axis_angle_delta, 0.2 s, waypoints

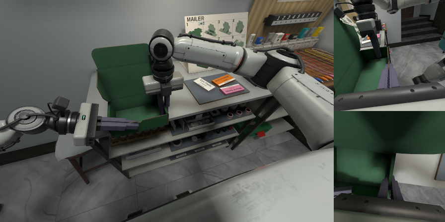R 458 -112 32, 0 0 -100, -2 -100 0, 9. L 408 14 54, -2 -89 -45, -100 2 0, 3. Base. Head -18 49. Camera 144 -24 407, 62 -20 -76, -31 -95 0

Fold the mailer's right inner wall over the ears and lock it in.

right position: -0.1 0.0 -0.8; rotation: 0.00 -0.78 0.62 0.1; gripper: 0.0
left position: 0.0 -0.1 0.0; rotation: -0.84 0.50 0.20 0.2; gripper: 0.0
base: 0.0 0.0 0.0
